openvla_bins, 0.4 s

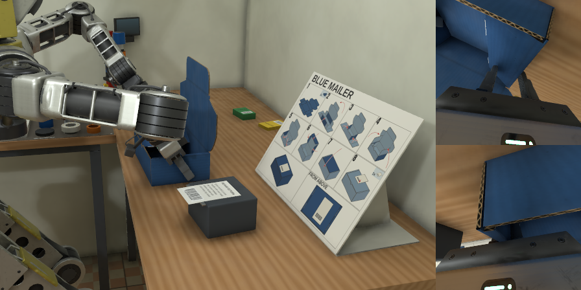R -76 71 1243, 48 75 46, -32 -33 89, 9. L -143 -42 1415, 57 78 25, -32 -7 94, 44. Base. Camera 527, 2 -94 -35

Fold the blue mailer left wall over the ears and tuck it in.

128 128 128 128 128 128 0 126 144 138 170 124 142 72 128 128 128
